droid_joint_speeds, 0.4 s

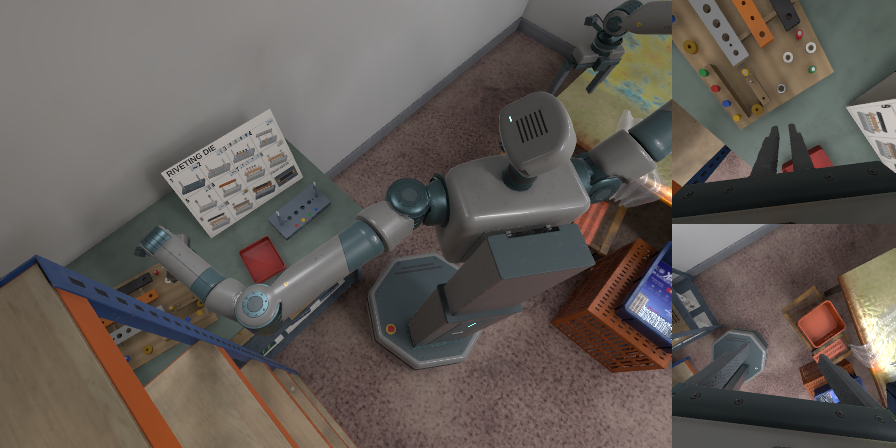R joints -13 137 4 121 -52 59 -153, 452 -413 314, 0 0 -100, 0 -100 0, 128. L joints 92 123 -96 79 91 -86 46, 87 871 130, 0 -2 -100, 100 0 0, 18. Torso joints 754. Base. Camera -330 455 1253, 42 -4 -91, -15 -99 -3

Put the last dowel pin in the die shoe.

[0.00, 0.00, 0.00, 0.00, 0.00, 0.00, 0.00, 0.00, 0.18, -0.28, -0.29, -1.04, 0.11, 0.12, -1.09, 0.86, 0.000, 0.000, 0.000, 0.000]
